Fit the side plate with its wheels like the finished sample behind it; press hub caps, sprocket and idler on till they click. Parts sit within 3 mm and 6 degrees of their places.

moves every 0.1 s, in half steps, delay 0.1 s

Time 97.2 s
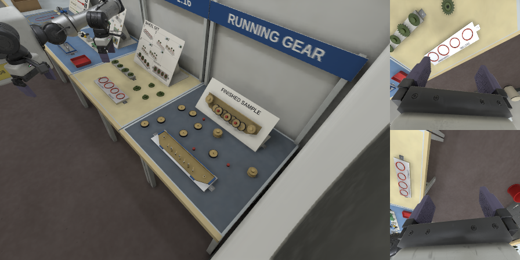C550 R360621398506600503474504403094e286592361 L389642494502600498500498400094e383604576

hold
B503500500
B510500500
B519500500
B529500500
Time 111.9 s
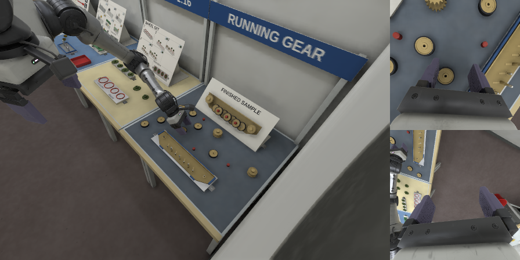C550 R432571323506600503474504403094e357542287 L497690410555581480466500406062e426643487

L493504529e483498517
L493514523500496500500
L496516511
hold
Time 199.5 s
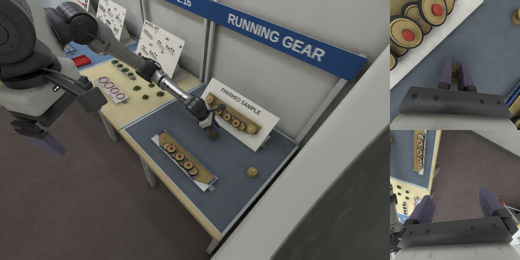C550 R448571307506600503474504403094e373542270 L534688409565576489482500402016e446643467

L397486483500512500500e444502539
L396490486500514500500e443500538
L395492484500514500500e443498535
L394492483498514501500e444496532
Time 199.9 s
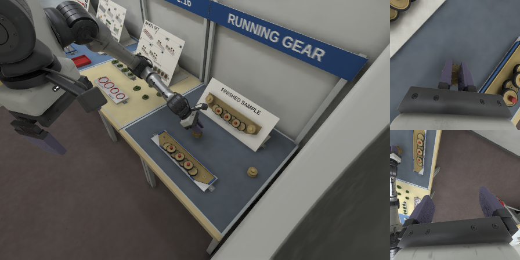C550 R448571307506600503474505403094e373542270 L512685405563575483473501404016e434643476

L395490484498514501500e443496528
L393490485500514500500e442496526
L395492484500512500500e441498522
L401494485500510500500e440500515
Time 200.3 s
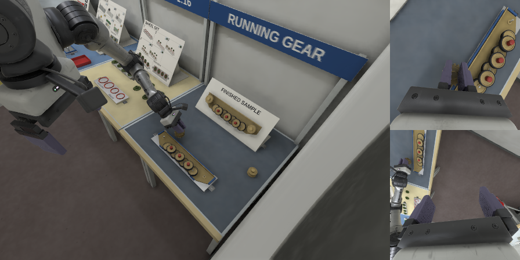C550 R448571307506600503474505403094e373542270 L490683402561575477464500407016e421643482

L412498486500508500500e443500509
L438508490501506502500e457502504
L466514496e472504500
L488510497
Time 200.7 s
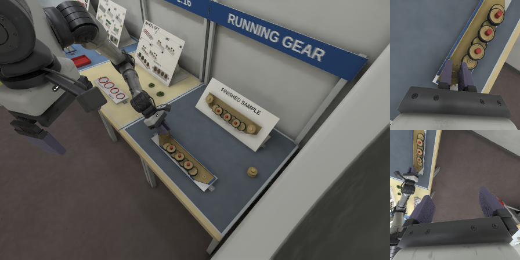C550 R447571307506600503474504403094e373541270 L473683399560576474459501409016e410643484

hold
L500500500
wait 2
L501502502
L501506502
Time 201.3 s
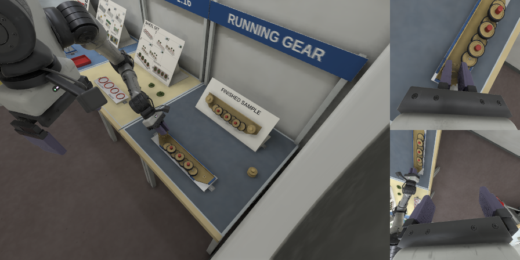C550 R448571307506600503474504403094e373542270 L472684399560576474459501409016e408643484

L501510502
L500510500
L500510500
L500510500
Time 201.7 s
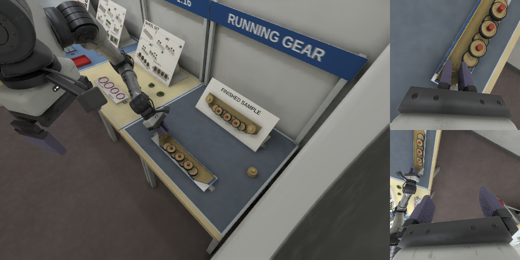C550 R448571307506600503474504403094e373542270 L472686399560576474459501409016e408643484

L499512498
L499512498
L499510498
L499510498
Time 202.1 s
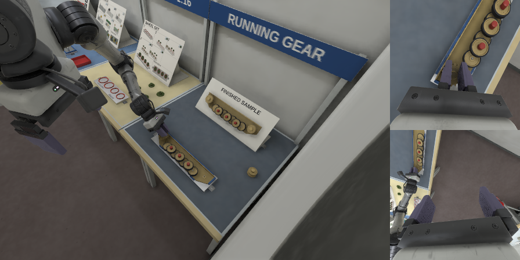C550 R448571307506600503474504403094e373542270 L472688399560576474459501409016e407644483

L499514498
L499518498
L499522498
L499526498
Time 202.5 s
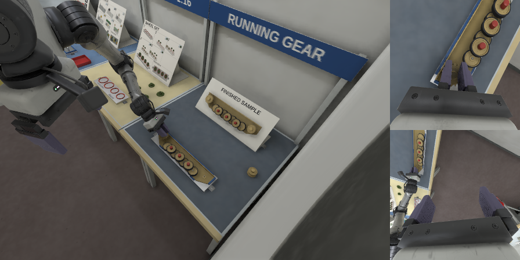C550 R448571307506600503474505403094e373541270 L472688399560576474459501409016e407644483

L498500497500500500500
L499500498
hold
hold
